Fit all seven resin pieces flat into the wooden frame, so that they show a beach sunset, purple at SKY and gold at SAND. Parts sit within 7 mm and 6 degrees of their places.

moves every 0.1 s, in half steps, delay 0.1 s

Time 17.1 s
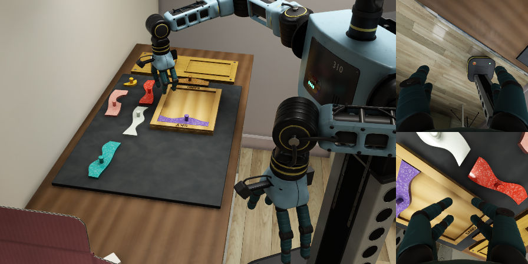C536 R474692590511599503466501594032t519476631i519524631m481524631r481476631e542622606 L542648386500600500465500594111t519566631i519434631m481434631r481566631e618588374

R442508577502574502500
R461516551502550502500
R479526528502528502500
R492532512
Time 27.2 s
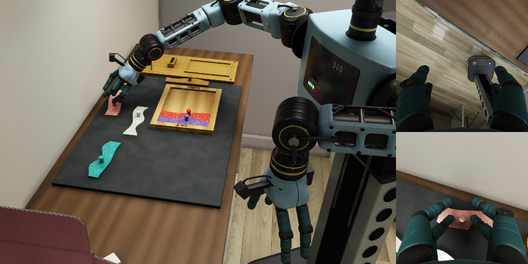C536 R431697577435575487482500598027t519478631i519522631m481521631r481479631e535626602 L542648386500600500465500594111t519566631i519434631m481434631r481566631e618588374

R502528500t500504500i500495500m500495500r500505500
R502530498t500504500i500495500m500495500r500505500
R502524498t500504500i500495500m500495500r500505500
Rt500504500i500495500m500495500r500505500
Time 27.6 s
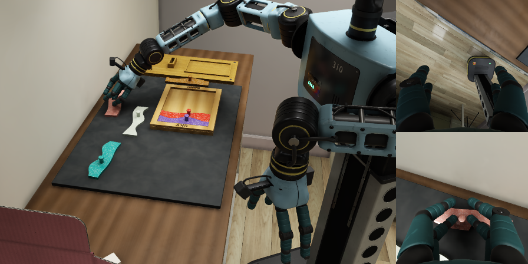C536 R431702577435575487482501598016t519483631i519516631m481516631r481484631e534627600 L542648386500600500465500594111t519566631i519434631m481434631r481566631e618588374

R502506500t500504500i500495500m500495500r500505500
Rt500504500i500495500m500495500r500505500
Rt500504500i500495500m500499500r500501500
Rt500504500i500495500r500500499
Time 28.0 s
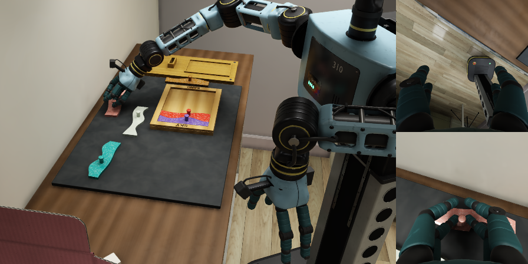C536 R431702577434574487482500598006t519488631i519511631m481513632r481487632e534627600 L542648386500600500465500594111t519566631i519434631m481434631r481566631e618588374

Rt500504500i500495500m500500499r500500499
Rt500504500i500495500
Rt500504500
Rt500504500
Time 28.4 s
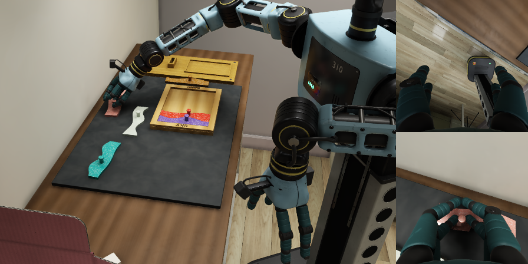C536 R430703577435575487482500598000t519492631i519506632m481514631r481486631e534628600 L542649386500600500465500594111t519566631i519434631m481434631r481566631e618588374

R502492500t500501499i500496498m500496499r500504499
R502486500t500502498i500494497m500494498r500505498
R504466500t500503498i500493497m500493498r500506498
R506448498500498502500t500503499r500506498
R520428496500490502500
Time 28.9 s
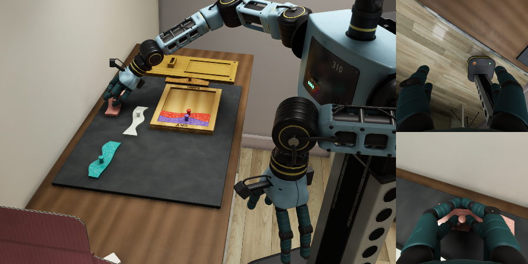C536 R431700577435575487482500598000t519492630i519505631m481512631r481487631e535626601 L542649386500600500465500594111t519566631i519434631m481434631r481566631e618588374

R538422495500478500500
R574432492500458500500i500495498
R606448488500436498500
R638470483500416498500
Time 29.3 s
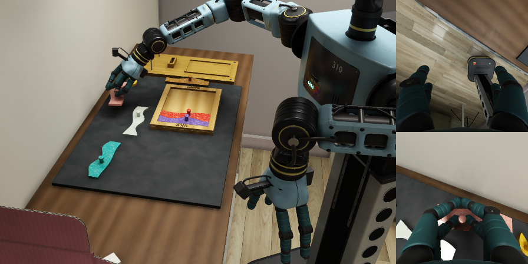C536 R437690576437575479469500595000t519492631i519505631m481513631r481488631e544622607 L542649386500600500465500594111t519566631i519434631m481434631r481566631e618588374

R658484479500404498500e595480538 Le498500500
R669490476498396500500e589488530
R675494474496392500500t500502499i500496498e578496524
R677496474496390498500e566500517
